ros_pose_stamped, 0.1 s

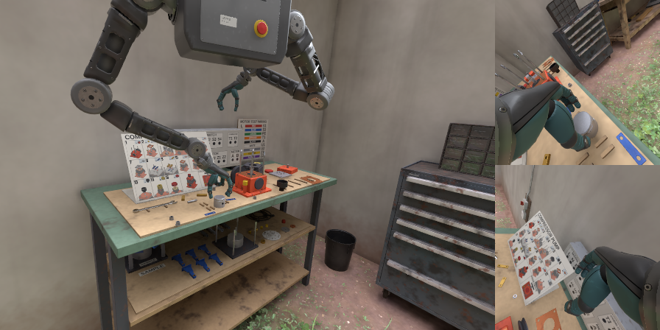R 365 -157 404, -1 0 -100, 65 76 0, 60, tips 15 9 124, 21 84 126, 4 85 125, -12 85 122. L 90 -20 61, 0 0 -100, -8 100 0, 60, tips 15 -9 124, 24 -84 125, 6 -84 125, -10 -40 66. Base. Camera -789 326 425, 86 -46 -24, -45 -89 6
right_pose: {position: {x: 0.3647, y: -0.1572, z: 0.4039}, orientation: {x: -0.344, y: -0.939, z: 0.000, w: 0.003}}
right_gripper: {position: 0.0599}
right_thumb: {thumb_x: 0.0149, thumb_y: 0.0095, thumb_z: 0.1245}
right_index: {index_x: 0.0210, index_y: 0.0842, index_z: 0.1256}
right_middle: {middle_x: 0.0041, middle_y: 0.0845, middle_z: 0.1253}
right_ring: {ring_x: -0.0124, ring_y: 0.0853, ring_z: 0.1217}
left_pose: {position: {x: 0.0903, y: -0.0198, z: 0.0611}, orientation: {x: 0.038, y: -0.999, z: -0.001, w: 0.000}}
left_gripper: {position: 0.0599}
left_thumb: {thumb_x: 0.0151, thumb_y: -0.0094, thumb_z: 0.1243}
left_index: {index_x: 0.0237, index_y: -0.0840, index_z: 0.1253}
left_middle: {middle_x: 0.0059, middle_y: -0.0845, middle_z: 0.1249}
left_ring: {ring_x: -0.0103, ring_y: -0.0405, ring_z: 0.0659}
base: {forward: 0.0000, left: 0.0000, turn_left: 0.000}

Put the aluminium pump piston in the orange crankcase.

right_pose: {position: {x: 0.3647, y: -0.1573, z: 0.4039}, orientation: {x: -0.344, y: -0.939, z: -0.001, w: 0.004}}
right_thumb: {thumb_x: 0.0151, thumb_y: 0.0092, thumb_z: 0.1245}
right_middle: {middle_x: 0.0041, middle_y: 0.0846, middle_z: 0.1253}
right_ring: {ring_x: -0.0124, ring_y: 0.0851, ring_z: 0.1217}
left_pose: {position: {x: 0.0899, y: -0.0207, z: 0.0461}, orientation: {x: 0.034, y: -0.999, z: -0.001, w: 0.000}}
left_gripper: {position: 0.0602}
left_thumb: {thumb_x: 0.0152, thumb_y: -0.0088, thumb_z: 0.1244}
left_index: {index_x: 0.0237, index_y: -0.0842, index_z: 0.1253}
left_middle: {middle_x: 0.0059, middle_y: -0.0851, middle_z: 0.1251}
left_ring: {ring_x: -0.0103, ring_y: -0.0405, ring_z: 0.0660}
base: {forward: 0.0001, left: -0.0002, turn_left: 0.000}
